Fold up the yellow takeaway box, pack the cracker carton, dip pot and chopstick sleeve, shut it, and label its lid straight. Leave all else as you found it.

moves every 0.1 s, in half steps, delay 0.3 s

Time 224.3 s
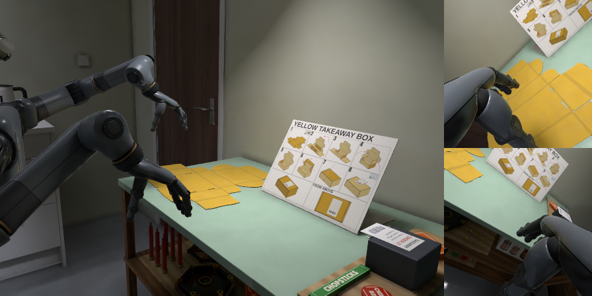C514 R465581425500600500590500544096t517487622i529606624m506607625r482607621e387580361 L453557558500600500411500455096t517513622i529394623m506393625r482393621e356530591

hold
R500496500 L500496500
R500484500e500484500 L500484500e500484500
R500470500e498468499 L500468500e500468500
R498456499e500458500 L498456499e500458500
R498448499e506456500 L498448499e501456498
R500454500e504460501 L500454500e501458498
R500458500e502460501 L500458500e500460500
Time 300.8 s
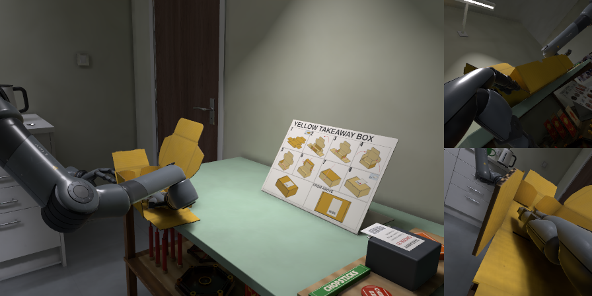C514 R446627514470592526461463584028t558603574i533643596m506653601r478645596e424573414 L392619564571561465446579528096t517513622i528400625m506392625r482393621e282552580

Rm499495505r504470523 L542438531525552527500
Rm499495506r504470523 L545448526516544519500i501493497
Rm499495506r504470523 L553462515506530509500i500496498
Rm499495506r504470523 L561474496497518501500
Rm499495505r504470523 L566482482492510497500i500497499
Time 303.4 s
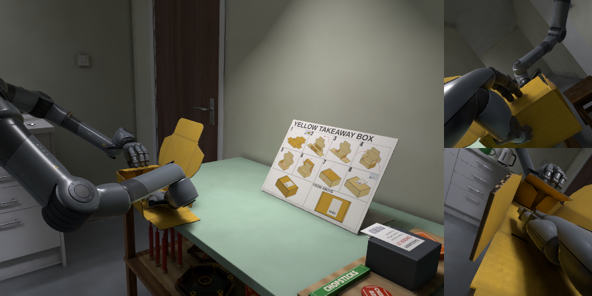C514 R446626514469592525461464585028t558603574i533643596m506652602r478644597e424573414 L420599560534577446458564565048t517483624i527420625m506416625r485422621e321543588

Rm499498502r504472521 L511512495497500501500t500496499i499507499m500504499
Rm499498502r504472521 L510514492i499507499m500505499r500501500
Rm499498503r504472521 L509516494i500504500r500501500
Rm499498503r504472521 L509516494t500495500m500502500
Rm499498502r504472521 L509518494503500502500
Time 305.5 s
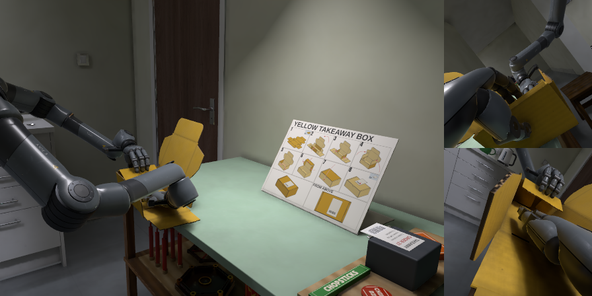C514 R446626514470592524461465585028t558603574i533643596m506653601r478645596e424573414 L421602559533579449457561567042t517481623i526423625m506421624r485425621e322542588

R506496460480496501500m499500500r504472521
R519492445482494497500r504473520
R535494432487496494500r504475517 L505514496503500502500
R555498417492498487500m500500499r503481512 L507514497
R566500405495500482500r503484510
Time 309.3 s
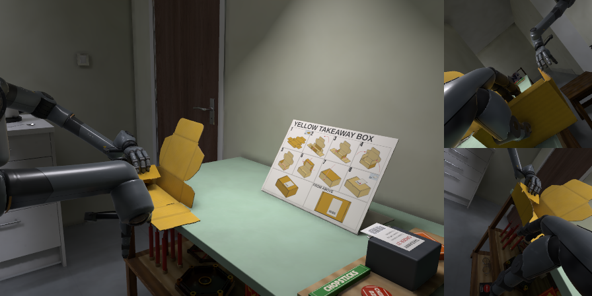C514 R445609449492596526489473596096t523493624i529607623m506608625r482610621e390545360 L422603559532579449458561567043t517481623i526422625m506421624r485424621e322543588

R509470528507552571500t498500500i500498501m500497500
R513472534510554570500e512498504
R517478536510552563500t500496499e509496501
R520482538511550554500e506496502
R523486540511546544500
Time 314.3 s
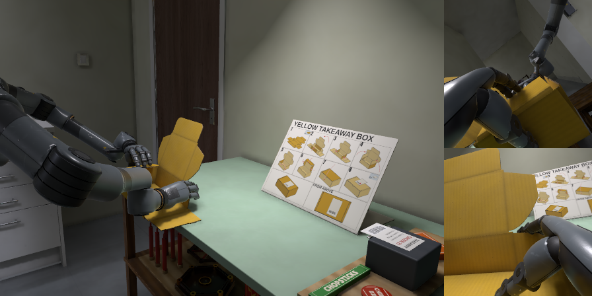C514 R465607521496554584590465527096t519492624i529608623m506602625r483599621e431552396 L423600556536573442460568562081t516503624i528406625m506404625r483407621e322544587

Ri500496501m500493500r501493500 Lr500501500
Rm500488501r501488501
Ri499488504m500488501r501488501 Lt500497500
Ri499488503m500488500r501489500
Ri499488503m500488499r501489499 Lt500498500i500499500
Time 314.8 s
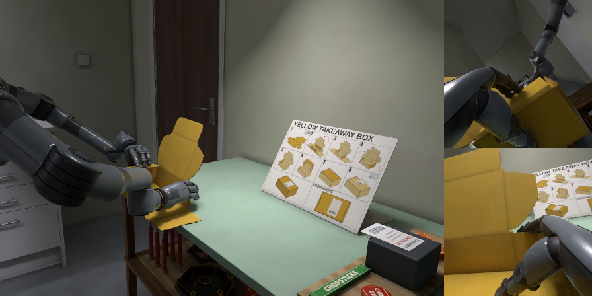C514 R465608521495554584590466527091t520493624i529606623m506596625r483592621e431552396 L423599556536574442460568562080t516502625i528407625m506405624r483409621e322544587

Rt497497499i499491502m500488498r501489499
Rt496497499i499496501m500489498r501489498 Lt500499500r500501500
Rm500490499r501489498
Ri499495501m500494500r501491499 Lt501500500
Li500499500
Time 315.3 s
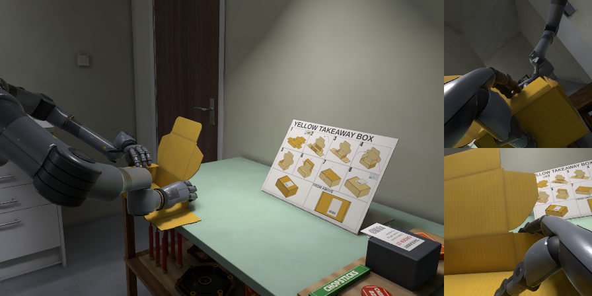C514 R465607521496554584590465527081t520492624i528599625m506581624r485576621e431552396 L423599556536573442460568562081t516502624i528406625m506405624r483409621e322544587

hold
hold
Lm500499500
Ri500495500m500495501r500495501 Lt499500500
Ri499494501
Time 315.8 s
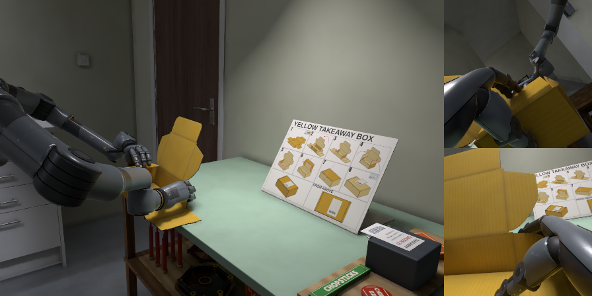C514 R465607521496554584590465527078t519492623i528596626m506575624r486566619e431552396 L423599556536573442460568562082t517504624i528405625m506405624r484410621e322544587

Ri500496500m500495501 Lt500499500
Rt496495498i500499500m500498501 Lt500497501i500501500m500501500
Rt496494498 Lt500496501
Rt496493498m500499501
Ri500497500m500498501 Li500501500
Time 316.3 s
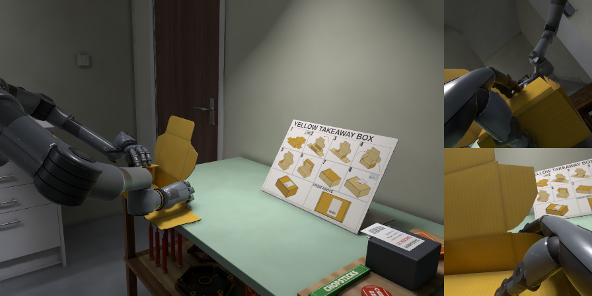C514 R465608521494554584590466528072t520493624i528591626m506571625r486561620e431551396 L423599556536573442460568562084t517505624i528405625m506404624r484410621e322544587

hold
hold
hold
hold
Ri499489500m500492499r501493499
Ri499490501m500493500 Lt500497500
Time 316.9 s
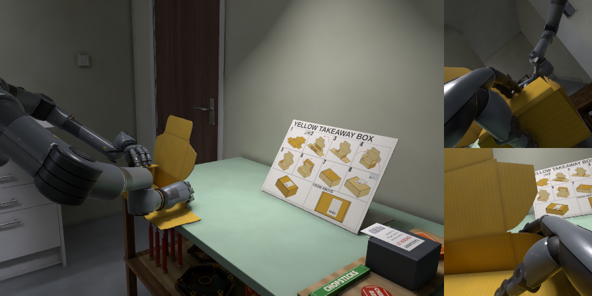C514 R465608521494554584590467528070t520492623i527588626m506569627r486561620e431551396 L423599556536573442460568562083t517505624i528406625m506405624r484410621e322544587

Rm500496500r501493499
Ri499495501m500498500r501493499
Ri499494501r501493498 Lt500498500i500499500
Ri499493500r501492497
Ri500496500r501492496
Ri500499500 Lt500498501
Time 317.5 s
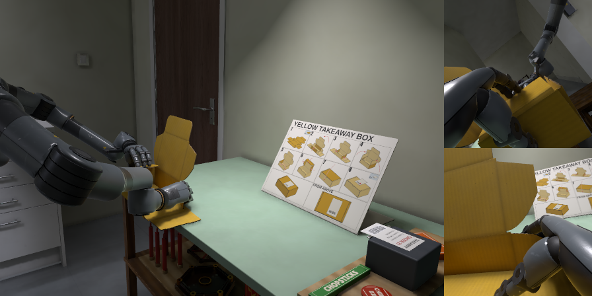C514 R465608521494554584590466528062t521491623i526575627m506562626r487553620e431551396 L423600556536573442460568562083t517505623i528405625m506405624r484410621e322544587

Lt500498501m500499500
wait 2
Lt500496501m500501500
Ri500501499m500495498r500502500 Lt500495501i500501500
Ri499489498m500489495r500503500 Lt500495501i500502500
Ri499488498m500489495r500504501
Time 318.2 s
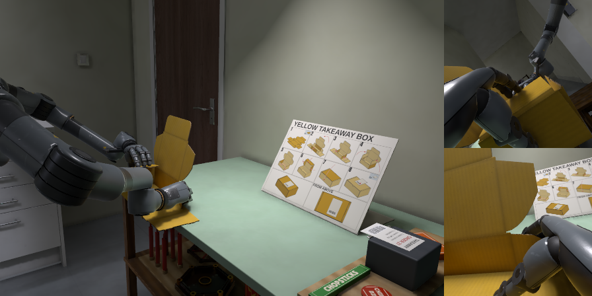C514 R465608521494554584590466528062t521489623i526573627m506562626r487552619e431552396 L423599556536574442460568562084t517505624i528405625m506404625r484410621e322544587

Ri499489498m500489495
Ri499489497m500490495r500499500 Lt500497500i500499500
R496512499i499489496m500490494 Lt500498500
Ri499489496m500490494
Ri499489496m500490494r500499500 Lt500498500i500499500m500499500
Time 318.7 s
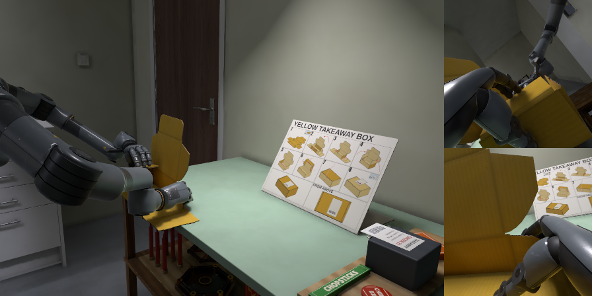C514 R465608521494554584590467528052t521488622i525559624m506554623r487555620e431552396 L423600556536574442460568562082t517504624i528406625m506405625r484410621e322544587

Lt500498500
hold
Lt500498501
hold
hold
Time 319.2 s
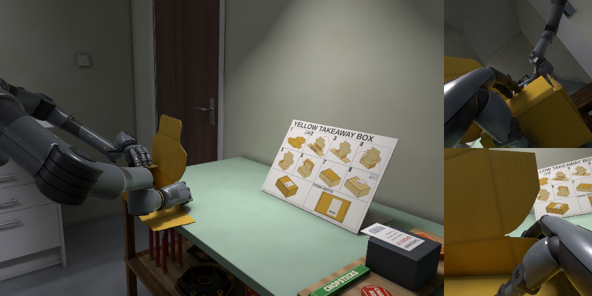C514 R465608521494554584590467528050t522483620i524551622m506548619r487554620e431552396 L423600556536573442460568562084t516505623i528405625m506404625r484410621e322544587

L497502498500504500500t500495501i500501500m500501500
L493504495503508499500t500491501i500503500m500502500
L495506497t501492501
L498504499502502501500
L499504502502500501500i500502500
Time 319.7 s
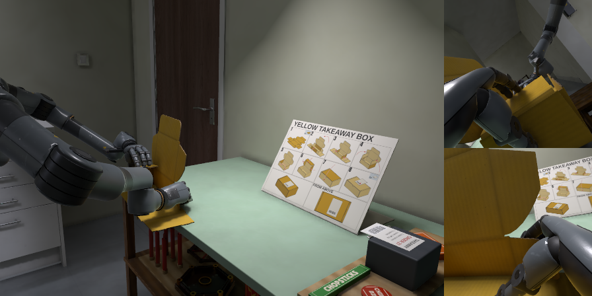C514 R465608521494554584590467528050t522482620i524550622m506547619r487553620e431552396 L422600556535574442461568563083t516504624i528405625m506404625r484410621e322544587

L501506503502500501500t501495500i500503500m500501500r500501500
L501508503505500503500m500502500
L500510500510500507500t500496500i500503500m500502500r500502500
L501512498518500510500t500496500i500504500m500503500r500503500
L501512498521500512500t500496500i500504500m500503500r500503500
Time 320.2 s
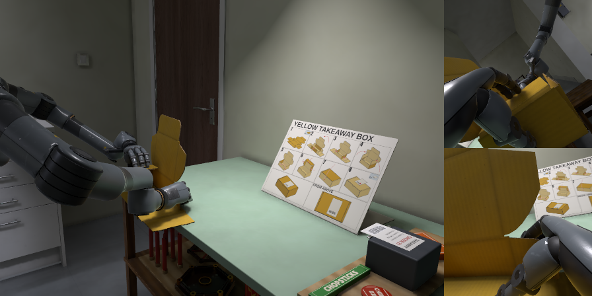C514 R465608521494554584590467528050t522482620i524550622m506547619r487553620e431552396 L421601556533576443462565565075t516499624i528408625m506406625r484410621e322543587

L502510497523500513500t500496500i500505500m500503500r500503500
L502512497524500514500t501495500m500503500r500503500
L501510498524500514500t501495500i500504500m500503500r500504500
L500510500523500513500t501495500i500503500m500504500r500504500
L500512500519500511500t500496500i500504500m500504500r500504500
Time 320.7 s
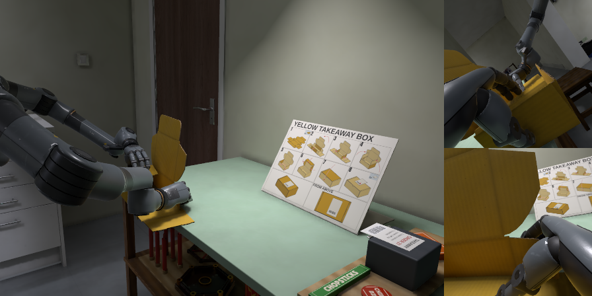C514 R465608521494554584590467528050t522482620i524550622m506547619r487553620e431552396 L421604556525587458456549575065t516494624i527413625m506411625r484414621e324537589

L502512501519500511500t500496500i500504500m500504500r500504500
L502510501519500511500t500496500i500505500m500504500r500501500
L500508500519500511500t500496500i500505500m500504500r500501500
L499506502515500510500t500496500i500505500m500504500r500501500
Lt500496500i500505500m500504500
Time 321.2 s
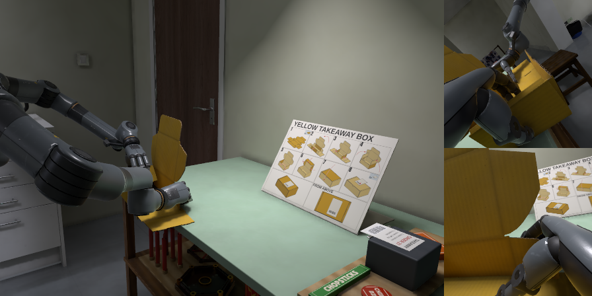C514 R465608521494554584590467528050t522482620i524550622m506547619r487553620e431552396 L421607557513596477451526583052t517486624i527418625m506417625r484420621e327530589

Lt500496499i500505499m500504499
R500500500500500500500 Lt500496499i500505500m500504500r500501500
Lt500496499i500505500m500504500
Rm500504502 Lt500495499r500501500
Ri500498499m500508503 Lt500493499i500504499m500503499r500501500
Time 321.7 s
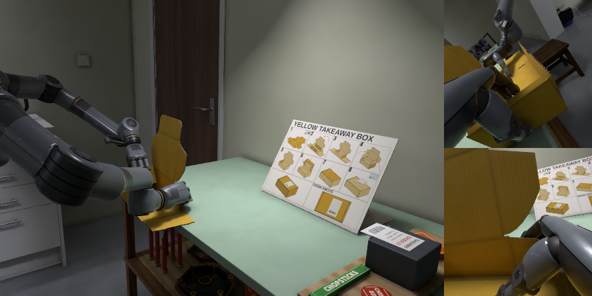C514 R464608521493554584590468528050t522482620i524550621m506547619r487553620e432551396 L420608557509598484450519585042t517482624i526423624m506422624r485420621e329527589

Ri500497498m500508503 Lt501491499i500505499m500503499r500502500
Ri500496498m500502501 Lt501490499m500503500
Rm500498499 Lt501489499i500505500m500503500r500502500
R500506500i500496498m500497499 L501500498502500501500t501488498i500505500m500503500r500502499
R500508500501500496500 L501502498508500503500t501487497i500506499m500504499r500502499
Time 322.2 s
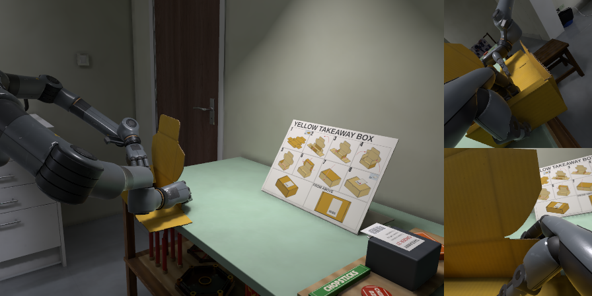C514 R464608521493554584591468528049t519484621i524546620m506552621r487553620e432551396 L420608558509598484450519585036t517480623i526428624m506426624r485422621e329527589

R500510500 L501502498513500506500t501486497i500507499m500505499r500502500
L501500498514500507500t501486497i500507498m500505499
L501496498513502509500t501486497i500507499r500502500
L500496500512502508500t501485497i500506499m500504500r500502500
Ri500496497 L499494502511500505500t501485497i500506499m500504500r500502500
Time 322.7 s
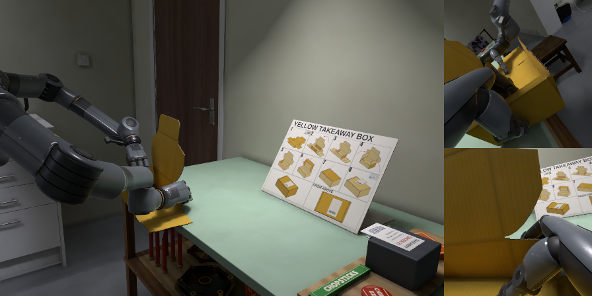C514 R465608521493554584590468528048t520483621i523546620m506549620r487553620e432551396 L420608559506599490449512585026t517474623i525433624m506431623r485425621e331523589

L499492502507500505500t502485496i500507498m500504499r500502500
Rt495503501 L500494500505500503500t502485495i499509498m500505499r500502500
Lt502486495i499509498m500505499r500503500
L502496497t501486495i499509498m500505499
Lt501484494i499509497m500504499r500503500
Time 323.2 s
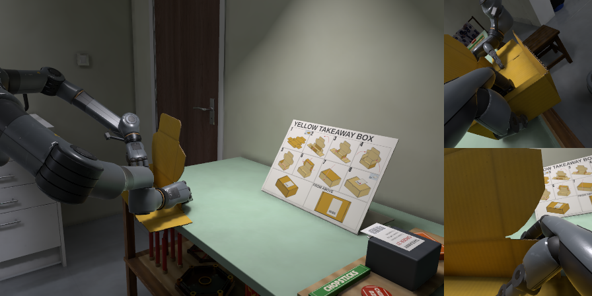C514 R465608521493554584590468528048t520483621i523545619m506549620r487553620e432551396 L419607560500600499449501586012t517466622i525438623m506436623r485428621e333519588

Lt502482494i499509497m500504499r500503499
Lt502481494i499509497m500504499r500503499
Lt503480493i499510497m500505499r500503500
Li499511496m500506498
Lt503480492i499512496m500507498
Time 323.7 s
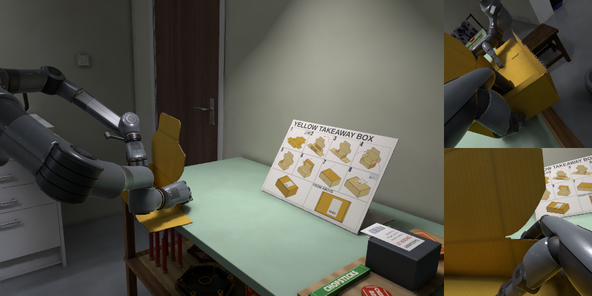C514 R465608521493554584590468528048t520483621i523545619m506549620r487553620e432551396 L419607560500600500449500586006t517464622i525442623m506440623r486433620e333518588

Lt503479492r500502500
Lr500502500
L505498496r500502500
L505504496m500506497r500502500
L503510495r500502499
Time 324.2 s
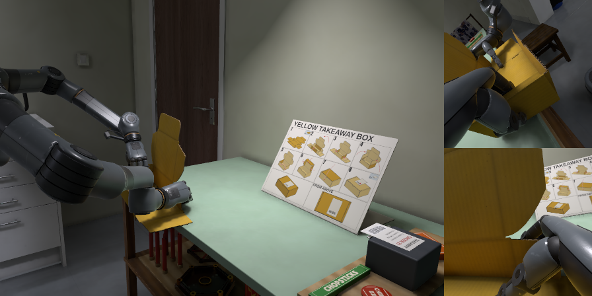C514 R465608521493554584590468529048t520483621i523545618m506549620r487553620e432551396 L419607560500600500449500586004t517463622i524443624m506442624r486437620e333518588

L503514495
L503514495
L503514495
L502518494
L502522494
L502528494
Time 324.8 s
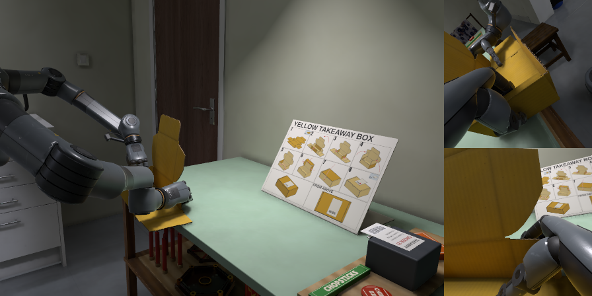C514 R465608521493554584590468528048t520483621i523546619m506549620r487553620e432551397 L419609560500600500449500586004t517463622i524443624m506442623r486439619e333520588

L502530494
L501532496
L501530496
L501530496
L501530496
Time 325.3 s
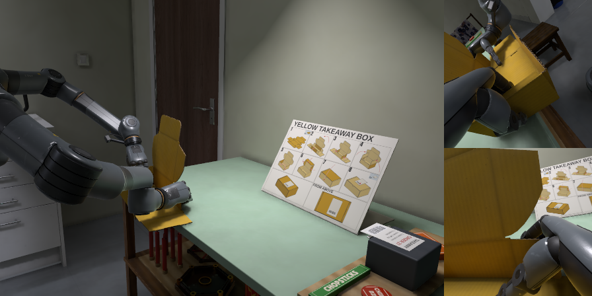C514 R465608521493554584590468528047t520484621i524546619m506549620r487553620e432551397 L419611560501600500449500586003t516464622i524444623m506443622r486439619e334521588

L501532496
hold
hold
L500504500488502496500
L498504499476502488500t503480492i499509496m500503499r500500501
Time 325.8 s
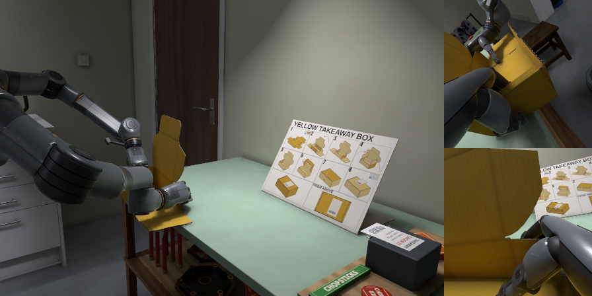C514 R465608521493554584590468528047t520484621i524546619m506549620r487553620e432551397 L419613560501600500449500586003t516464622i524444623m506443622r486439619e334523588

L498500499471502485500t503482493i499508497
L497492501470502484500t503484494i499507497m500503499
L502486501470502484500t502485495r500501500
L502482501471502482500t502487495
L501480503471502482500r500501500
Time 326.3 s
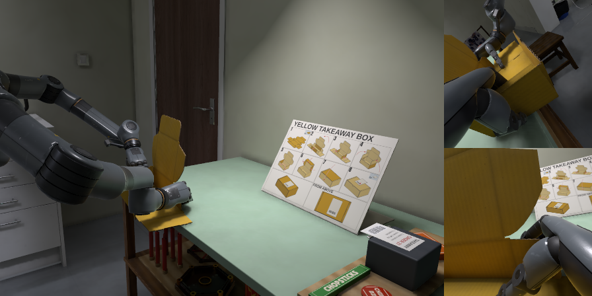C514 R465608521493554584590468528048t520483621i523545619m506549620r487553620e432551396 L419612560510598482451520585004t516463622i524443624m506442624r486439620e328530589

L498480506469502481500i500506498m500502499
L496480509468502483500i500504499m500500499r500501500
R500506500 L495480507470502484500
Rt494501500i500497498 L498488503479500488500t504479494m500501500
R502508497 L501496498t504481494
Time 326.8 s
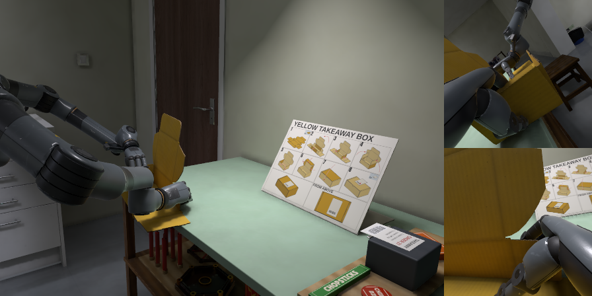C514 R464608521493554584590468528046t521484621i523544618m506549620r487553620e432551396 L419608560522590461456545578010t515470624i524444623m506443623r486440620e324539588

Ri500497498 Li499508498m500503499
Ri500497498 L501498498497502498500
hold
L500500500
L500504500t505481495
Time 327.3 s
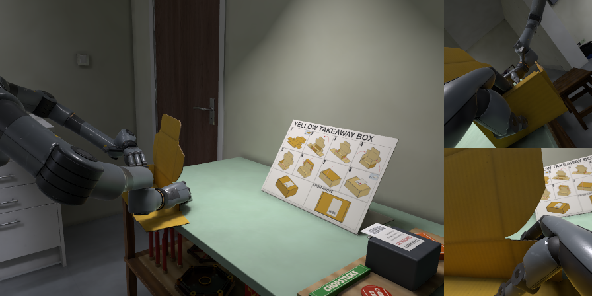C514 R464608522493554584590468528046t521484621i523543617m506549620r487553620e432551397 L419606561526584453459554573013t515470623i525440624m506441624r486439621e323541588

L500510500
L498512499
L499512497
L501516498
L501522498
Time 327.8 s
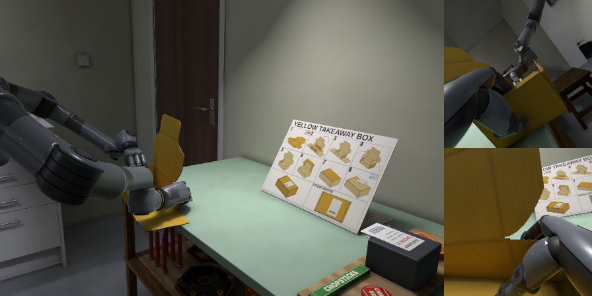C514 R464608522493554584590468528046t521484621i523543617m506549620r487553620e432551397 L419608561527584452459555573012t516470624i525441624m506441624r486439621e323542587

L499526497
L499530497
L499534497t502483495
L501536496
L501538496
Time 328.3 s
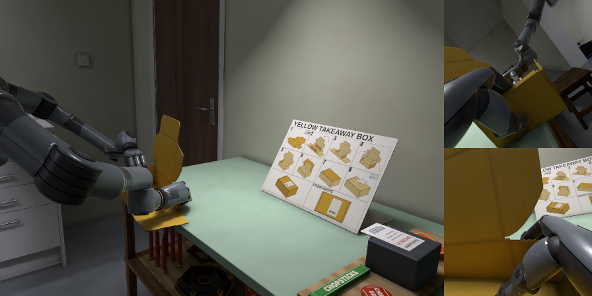C514 R464608521493554584590467528046t521484621i523543617m506549620r487553620e431552397 L419608561527584452460555573012t516469623i525439624m506441624r486439621e324543587

L501538496
L501540496
hold
L501540496
hold
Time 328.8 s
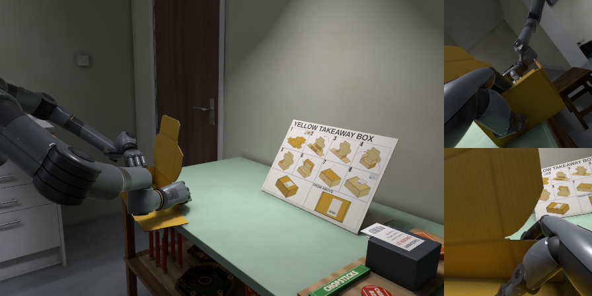C514 R464608521493553584590467528046t521484621i523543617m506549620r487553620e431552397 L419609561527584452460555573011t516467623i525437625m506442624r486439621e324544587

hold
L503514499
L499520497491500499500
L499518497488500496500
L498510499489500498500
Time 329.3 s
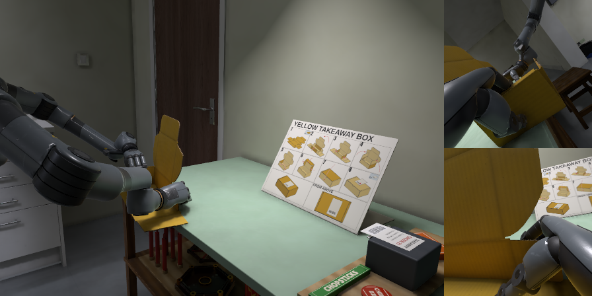C514 R464608521493553584590467528046t521484621i523543617m506549620r487553620e431552397 L419609561527584453460555573011t516467623i525436625m506441624r486439621e324543587

R504506501 L498502499489500498500
L499496502489500495500
R503506499 L499496502
L499496502t504482495
R503506499
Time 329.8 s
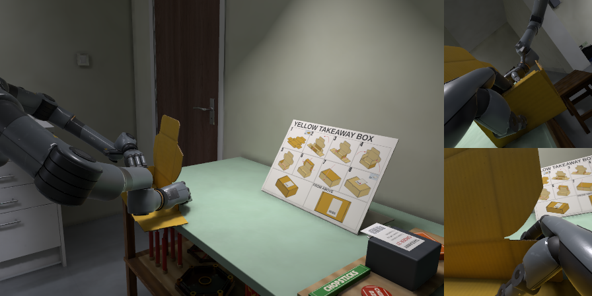C514 R464608521493553584591468528047t521482620i523542616m506549620r487553620e432551396 L419608561527582449459558571013t515469623i525437625m506441624r486438621e323545587

hold
hold
R501506498 L499498502
L499504502
L499508502
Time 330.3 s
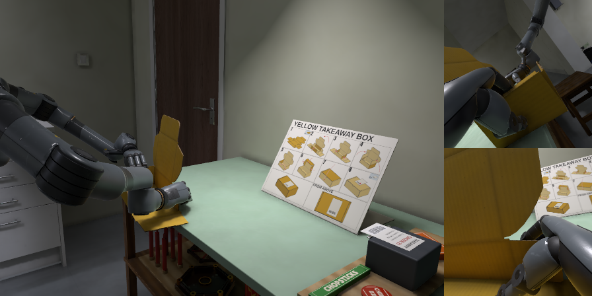C514 R464608522493554584591468528047t521482620i523542616m506549620r487553620e432551397 L418608561528581449460559570014t515470624i525438625m506441624r486438621e323545587

L499514502
R504508498 L500520500
L500526500
L500530500494502498500
L498534499
R504508501 L498536499
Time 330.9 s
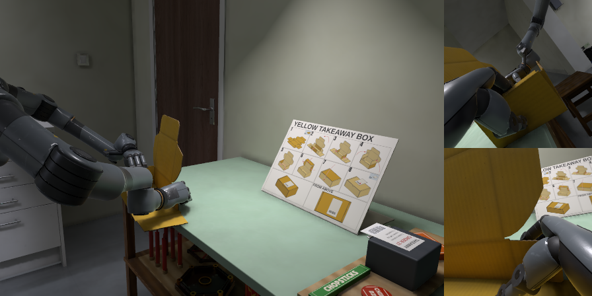C514 R464608522493553584590467528047t521483620i523542616m506549620r487553620e432552397 L418608561529581449460559570013t515469623i525436625m506441624r486438621e324545586

L498538499t503484496
L498538499
L498540499
hold
L499540497
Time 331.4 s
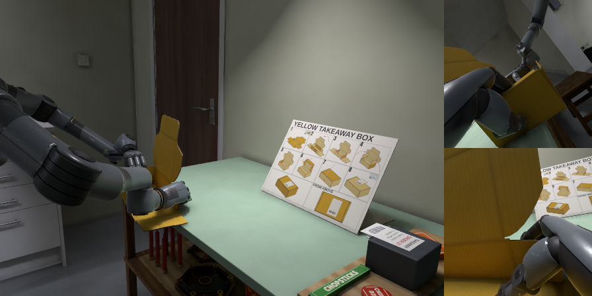C514 R464608521493553584590467528046t521483621i523543617m506549620r487553620e432552397 L418609562529581448461559570013t515467623i525434625m506441624r486437621e324546586

hold
L499542497
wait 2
L499540497
L499534497494500501500t504478493i498519495m500505498
L501520496498500503500t504475491i498521494m500506498
L501510496503500507500t504475490m500506497
L502504494507500507500r500504499
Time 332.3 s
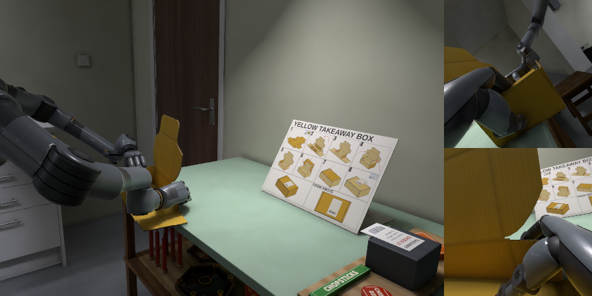C514 R464608521493553584590467528046t521483621i523543617m506549620r487553620e431552397 L418609562529581449461559571013t516467623i525434625m506441624r486437621e324546586

L502500494512500508500i499515495
L503500492518502510500t505474490i499511497r500503499
L503502492524502514500
L504502488531500519500
L505506486540500523500i499508497m500506498
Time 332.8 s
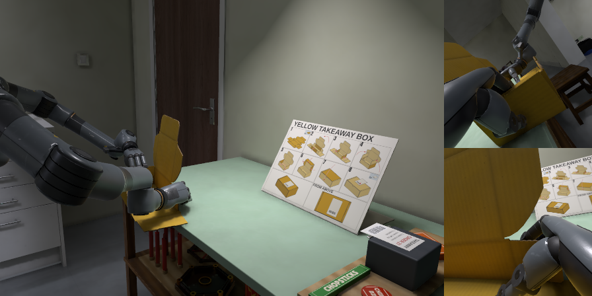C514 R464608522493554584590468528047t521482620i523542616m506549620r487553620e432551396 L418608561522588458456547576007t515467623i524444623m506442623r486439621e324539588

L507510486548502529500
L508512488540502523500
L506510492521500512500r500502500
hold
hold
